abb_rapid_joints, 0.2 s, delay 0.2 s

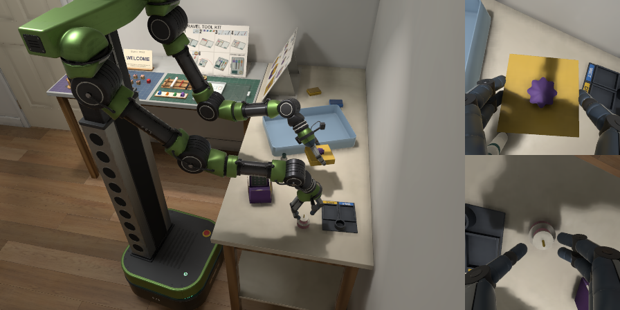R joints -14 38 47 13 -52 157, 711 -47 866, -6 -4 -100, -85 -53 7, 41, tips 0 -30 145, 12 28 146, -12 28 146. L joints 0 17 89 27 -63 104, 705 206 951, 47 21 -86, 46 -89 3, 93, tips 0 54 145, 12 -56 147, -12 -56 147. Torso joints 690. Base. Camera 843 -976 1999, -30 68 -67, 93 36 -6
T_ROB_R: MoveAbsJ [-14.0,38.1,47.4,13.2,-51.5,157.0], vmax, fine, tool0;
T_ROB_R: g_MoveTo 41.1;
T_ROB_R: Set_thumb [0.0,-29.9,144.8];
T_ROB_R: Set_index [11.5,28.4,146.0];
T_ROB_R: Set_middle [-11.5,28.3,146.3];
T_ROB_L: MoveAbsJ [0.0,16.8,89.3,27.2,-62.7,103.6], vmax, fine, tool0;
T_ROB_L: g_MoveTo 92.9;
T_ROB_L: Set_thumb [0.0,54.0,145.4];
T_ROB_L: Set_index [11.5,-55.9,146.8];
T_ROB_L: Set_middle [-11.5,-56.0,146.7];
Set_torso [689.8];
Set_base [0.0,0.0,0.0];

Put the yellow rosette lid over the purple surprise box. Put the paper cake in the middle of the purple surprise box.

T_ROB_R: MoveAbsJ [-13.9,39.4,41.0,14.2,-46.2,155.2], vmax, fine, tool0;
T_ROB_R: g_MoveTo 32.9;
T_ROB_R: Set_thumb [0.0,-26.5,145.0];
T_ROB_R: Set_index [11.5,26.9,146.2];
T_ROB_R: Set_middle [-11.5,26.1,146.6];
T_ROB_L: g_MoveTo 78.3;
T_ROB_L: Set_thumb [0.0,46.2,145.7];
T_ROB_L: Set_index [11.5,-48.9,147.3];
T_ROB_L: Set_middle [-11.5,-50.7,147.8];
